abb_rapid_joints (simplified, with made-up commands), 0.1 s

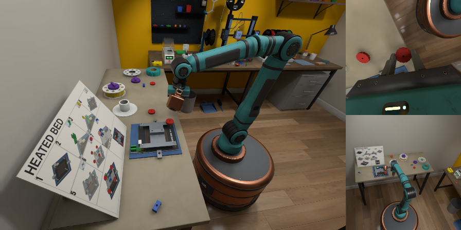R joints -22 -13 119 0 75 -74, 478 166 56, 1 0 -100, -99 -11 -1, 40. Camera 424 906 563, 8 -79 -61, -99 -14 6
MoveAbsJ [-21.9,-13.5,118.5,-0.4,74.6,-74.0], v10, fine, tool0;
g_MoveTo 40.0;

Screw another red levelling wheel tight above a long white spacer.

MoveAbsJ [-29.7,-14.1,118.4,0.2,75.8,-85.4], v400, fine, tool0;
g_MoveTo 30.2;
